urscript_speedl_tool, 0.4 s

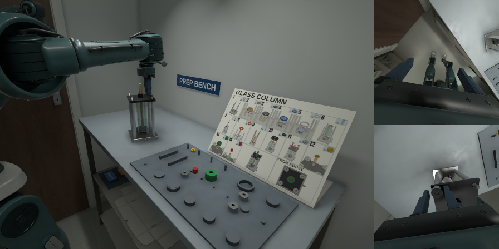R -189 194 953, 0 100 0, 43 0 -90, 36. L -614 73 873, 0 100 0, 97 0 -25, 110. Base. Camera 412, 1 36 93, 100 -3 0

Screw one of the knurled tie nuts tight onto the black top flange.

speedl(in_tool([0.000, 0.000, 0.000, 0.00, 0.00, 0.00]), a=5) # right
rq_move(255) # right
speedl(in_tool([0.000, 0.000, 0.000, 0.00, 0.00, 0.00]), a=5) # left
rq_move(0) # left
set_base([0.000, 0.000, 0.000])
